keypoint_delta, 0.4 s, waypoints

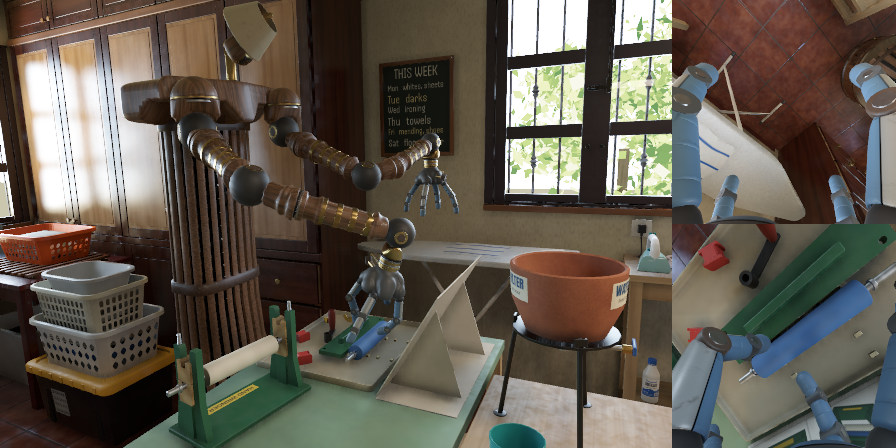R 74 506 1306, -30 94 16, 86 34 -38, 54, tips 0 -36 179, 146 0 157, 0 37 179, -146 0 157. L 397 298 2075, 0 100 0, -47 0 -88, 195, tips 0 110 179, 110 0 179, 0 -110 179, -110 0 179. Base. Camera 596, -1 17 99, 100 4 0

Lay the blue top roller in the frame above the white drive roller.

R513510534495497508497502495t500500500i500500500m500500500r500500500 L500500500 B500500500
